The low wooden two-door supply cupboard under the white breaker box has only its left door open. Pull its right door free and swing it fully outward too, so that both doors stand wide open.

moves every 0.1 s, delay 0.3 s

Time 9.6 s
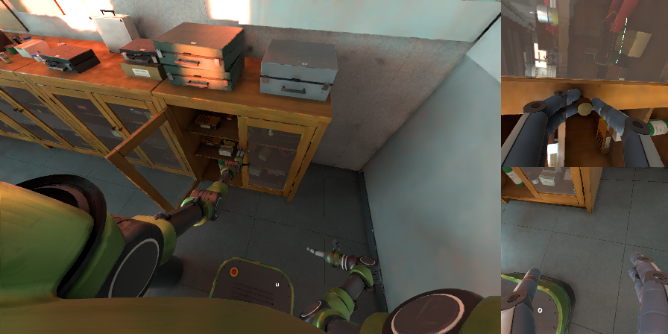C555 R594744289490585551599508508126t500425646i512574647m488574647e549660223 L486716429523521595495598480015t500518646i512486647m488486647e459643306

Lt500470482i500522489
Lt500471483m500522489
Lt500472484
hold
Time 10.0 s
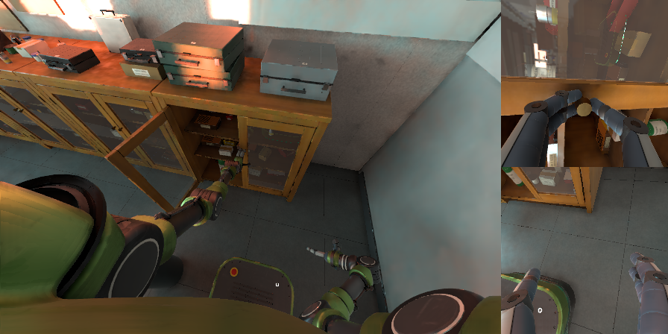C555 R594744289489585551599508508126t500425646i512574647m488574647e549660223 L486717429523521595495598480009t500514645i512488646m488487646e459643306

hold
L499497496
L498497494500499500500
L498497490
L497497486500498500500
L496497480500498500500
L496497475500497500500
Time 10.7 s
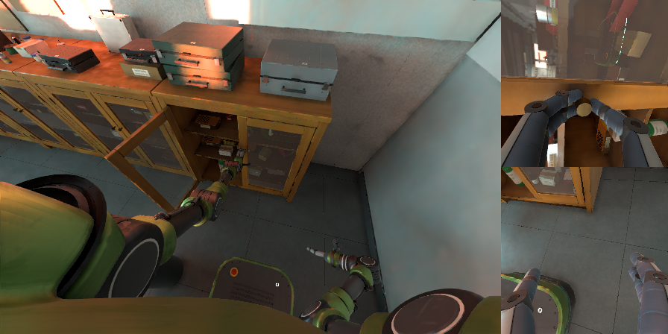C556 R594744288489585551599508508126t500425646i512574647m488574647e549660223 L486717428523521595495598480009t500514645i512488645m488488646e459644305

L496497468500496500500
L496498462500495500500
L497498454500494500500
L499498448500494500500
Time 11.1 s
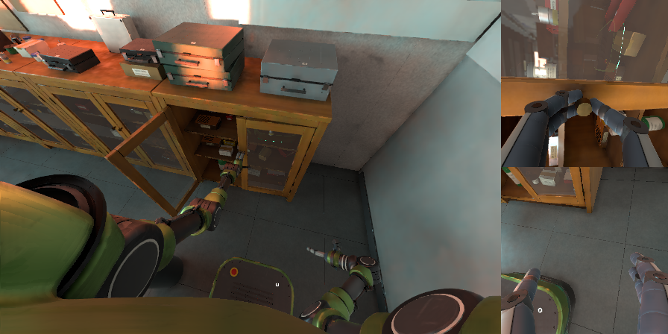C555 R594744289489585551599508508126t500425646i512574647m488574647e549660223 L485717423521521596496598480008t500514644i512489645m488488645e458649297

L502498444500494500500
L505498444501493500500
L507498445501493500500m500520491
L510498446500494500500
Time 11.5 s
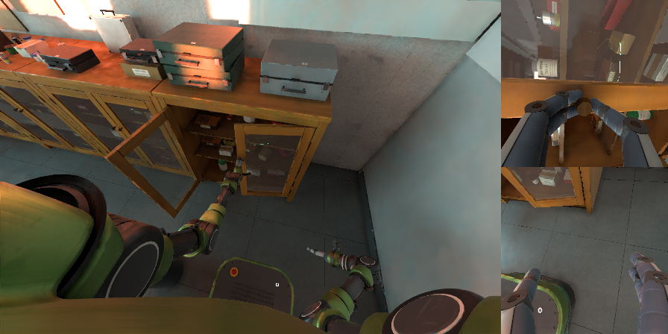C555 R594744289489585551599508507126t500425646i512574647m488574647e549660223 L484717408514521597498598479008t500514644i512489645m488489645e456656280

L511498451500495500500
L511498457500495501500
L509499467m500518493
L507499476500498500500
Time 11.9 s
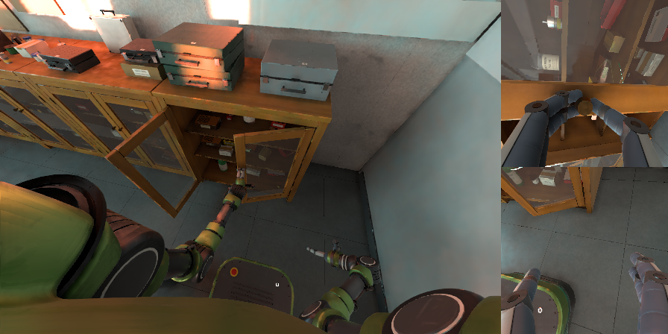C555 R594744289489585551599508508126t500425646i512574647m488574647e549660223 L486717389505521598500598479008t500514644i512489646m488489644e452660262

L504499486
L502499492
hold
hold
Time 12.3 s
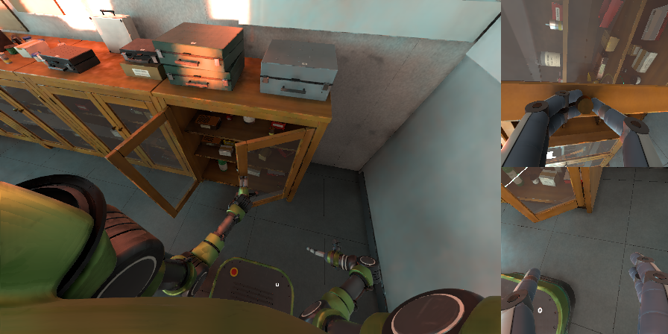C555 R594744289489585551599508508126t500425646i512574647m488574647e549660223 L490716376499520598500598480008t500514645i512488646m488490644e449661254

Lt500471483i500522488m500516494
Lt500477488i500517492m500512496
Lt500492497i500506498m500504499
L500499497t500501500i500499500m500499500
Lt500502500i500498500m500498501
L500499497t500502500i500496500m500496501
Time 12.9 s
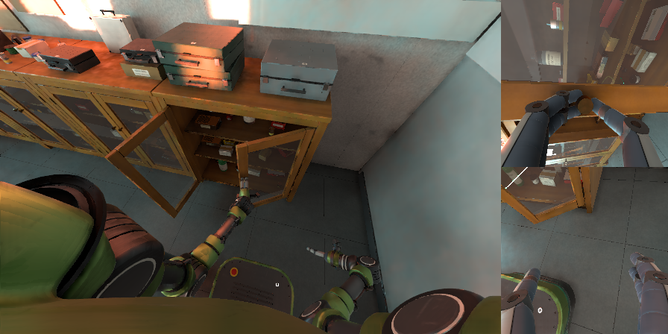C555 R594744289489585551599508508126t500425646i512574647m488574647e549660223 L490716375498520598501598480008t500515645i512488646m488490644e449661254

L500500497t500503500i500496500m500495501
L500500495499501500500t500512499i500485499m500482502
L498500490499504500500t500523499i500478499m500470502
L493500483498508500500t500526500i500473500m500465501
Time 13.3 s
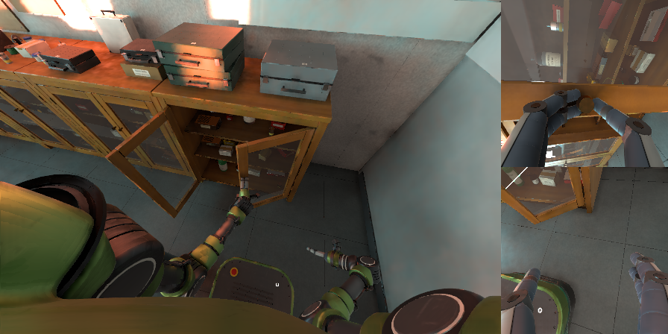C555 R594744289489585551599508508126t500425646i512574647m488574647e549660224 L491716374499520598501598480014t500518645i512485647m488489644e449661253

L482502477496514501500t500527500i500472500m500469501
L471502475495518501500t500526500i500472500m500473500
L460503480494521501500t500527500i500472500m500477501
L454503489494522501500t500522500i500477500m500483501
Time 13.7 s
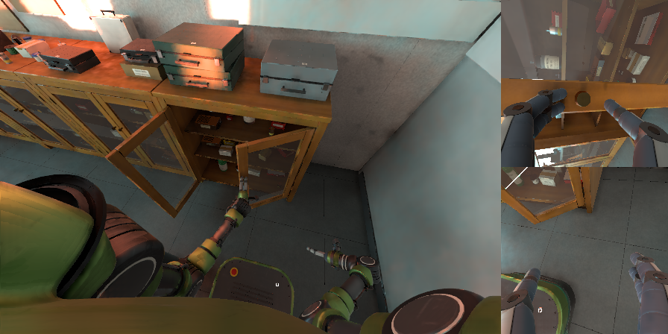C555 R594744289489585551599508508126t500425646i512574647m488574647e549660224 L489717370505522597499597478064t500541645i512462647m488459646e447660250

L454503502495522502500m500488500
L457503513495522502500m500493500
L463504524495523503500m500497499
L470504532495523503500
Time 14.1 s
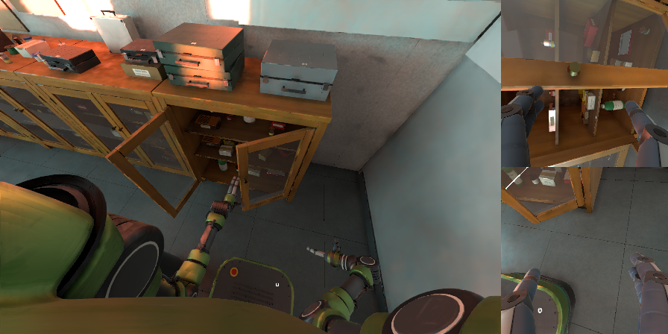C555 R594744289489585551599508508126t500425646i512574647m488574647e550660224 L476718364528530591492595471125t500572646i512429647m488431647e445659238

L481504537495523504500
L491503539495522504500
L504502538495522504500
L514501533496522505500
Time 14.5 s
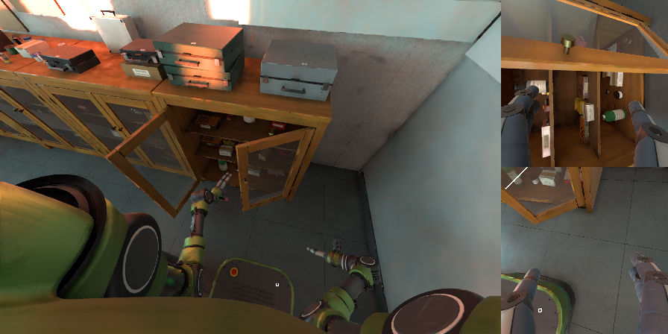C555 R594744289489585551599508508126t500425646i512574647m488574647e549660224 L464720373551536578481593469126t500575645i512426647m488427647e449660249

L524501524496522505500
L529500513496521506500
L528499501496519505500
L524498490497517505500
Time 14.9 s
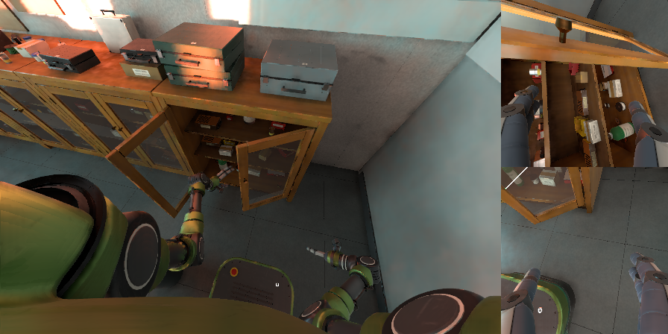C555 R594744289490585551599508508126t500425646i512574647m488574647e550660224 L466721385567543560468590472126t500575645i512426647m488427646e446659272

L518498477498511503500
L514498467499506503500
L514499457499503502500i500499500
L516498452499502502500
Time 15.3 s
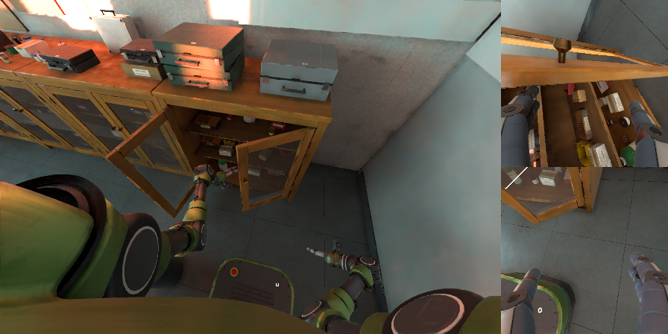C555 R594744289490585551599508508126t500425646i512574647m488574647e549660223 L476721385576550542456587476126t500575646i512426647m488427646e447656282

L521498446499502503500
L525498442498502503500
L531498441498502503500
L534498442498502503500i500501500
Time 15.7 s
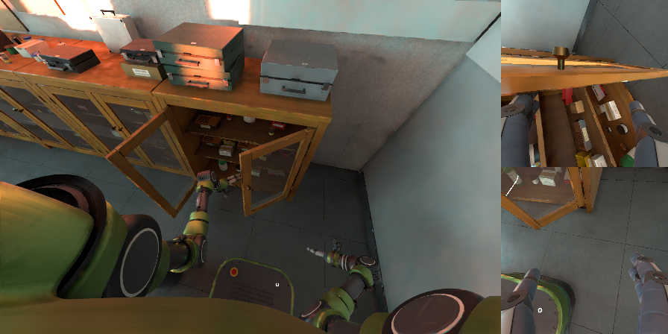C555 R594744289490585551599508507126t500425646i512574647m488574647e549660224 L481721370576553538453585477126t500575646i512426647m488426646e448659271

L538498444499502503500
L541498446499502503500
L545497449499502503500
L547497452499502503500
